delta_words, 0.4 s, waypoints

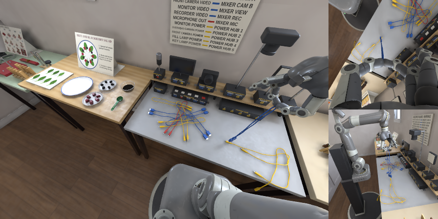R 404 311 264, -2 100 9, -23 -10 97, 0, tips 0 -10 159, 30 95 176, 0 8 162, -30 95 176. Base. Head 16 52. Camera 700, 0 79 62, 100 0 0

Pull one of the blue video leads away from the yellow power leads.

R right 0t500522482i500500500m500465471r500500500 B500500500 E500500
